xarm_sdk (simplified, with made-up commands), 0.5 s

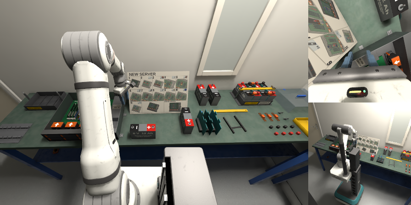R 113 -525 147, -4 8 -100, 37 93 6, 42. Base. Head -90 46. Camera -76 70 737, 0 -70 -72, -100 0 0
arm.set_servo_cartesian([113.3, -524.5, 147.1, 176.8, -3.7, 158.4])
arm.set_gripper_position(324)
base.move(0.0, 0.0, 0.0)
head.move(-89.9, 45.8)

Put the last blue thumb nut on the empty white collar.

arm.set_servo_cartesian([-15.5, -493.2, 146.9, 176.5, -6.7, 149.8])
